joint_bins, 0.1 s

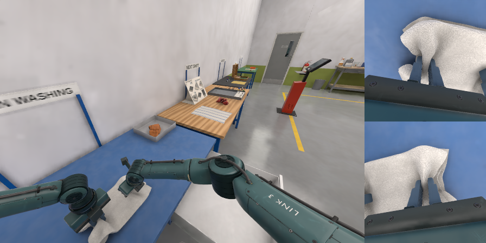R joints 71 -18 -105 55 70 -45 20, 457 243 823, 23 42 -88, 88 -48 1, 13. L joints 72 73 -105 121 68 -66 115, 326 311 823, 0 0 -100, 88 -48 0, 14. Torso joints 422. Base. Head 0 30. Camera 118 -1 1375, 87 0 -50, 0 -100 0

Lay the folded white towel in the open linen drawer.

131 133 129 136 127 126 131 18 130 127 130 131 129 124 131 19 128 128 128 128 128 128
